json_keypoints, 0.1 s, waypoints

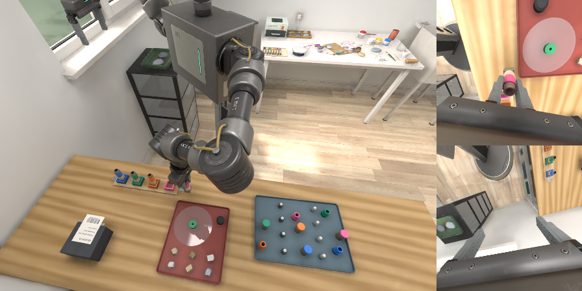R 390 -229 1351, 1 -9 -100, 79 61 -5, 110. L 392 283 923, 0 0 -100, 91 41 0, 25. Base. Camera 522 675 1646, -39 -50 -78, -78 63 -2
{"right": {"points": [389.7, -217.9, 1470.3, 338.7, -268.0, 1354.1, 441.9, -189.2, 1347.5]}, "left": {"points": [391.7, 282.9, 1043.1, 412.0, 292.4, 923.1, 371.4, 274.1, 923.1]}, "base": [0.0, 0.0, 0.000]}

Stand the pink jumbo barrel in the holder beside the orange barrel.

{"right": {"points": [389.9, -218.1, 1471.1, 338.9, -268.3, 1354.9, 442.1, -189.6, 1348.3]}, "left": {"points": [408.0, 247.0, 1045.5, 416.8, 250.9, 925.4, 398.2, 243.4, 925.5]}, "base": [1.3, 0.0, 0.000]}
